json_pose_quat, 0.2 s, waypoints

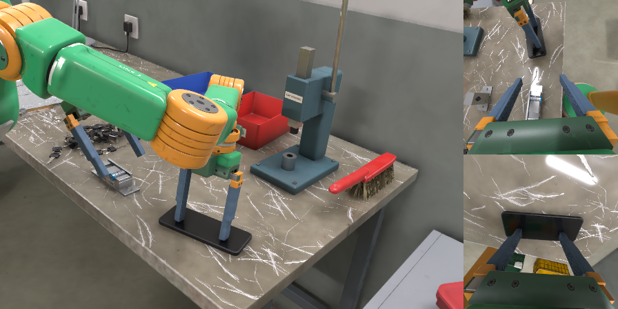R 253 -348 21, -20 2 -98, -12 -99 0, 79. L 277 -169 83, -6 -61 -79, -98 19 -7, 80. Camera -306 -587 473, 84 30 -46, 38 -92 9
{"right": {"position": [0.253, -0.348, 0.021], "rotation": [0.004, -0.993, 0.058, 0.100], "gripper": 0.079}, "left": {"position": [0.277, -0.169, 0.083], "rotation": [0.229, 0.594, -0.736, 0.231], "gripper": 0.080}}

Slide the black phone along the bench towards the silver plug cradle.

{"right": {"position": [0.255, -0.307, 0.017], "rotation": [0.002, -0.994, 0.015, 0.105], "gripper": 0.080}, "left": {"position": [0.272, -0.181, 0.073], "rotation": [0.240, 0.633, -0.693, 0.249]}}
